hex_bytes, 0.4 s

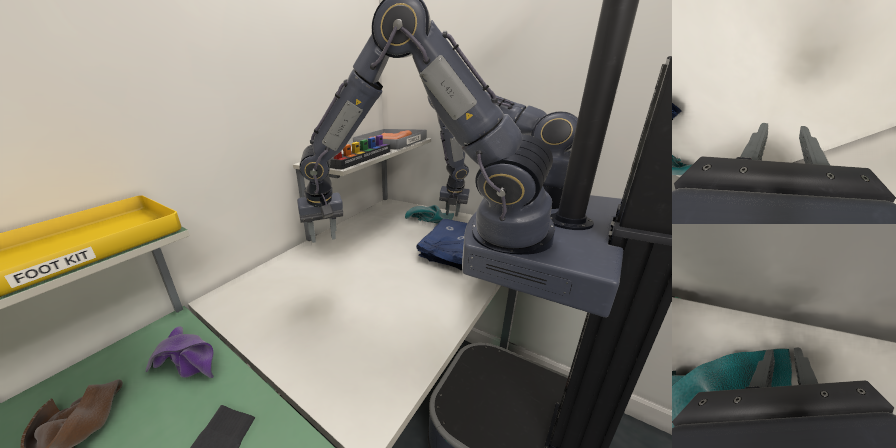R 459 547 1248, 7 95 31, 90 8 -43, 28. L -71 370 762, -4 97 25, -99 0 -16, 44. Base. Camera 563, -4 41 91, 100 9 0

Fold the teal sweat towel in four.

7FE7D47FA8447FA7F8D7180080080080080080098B800800800
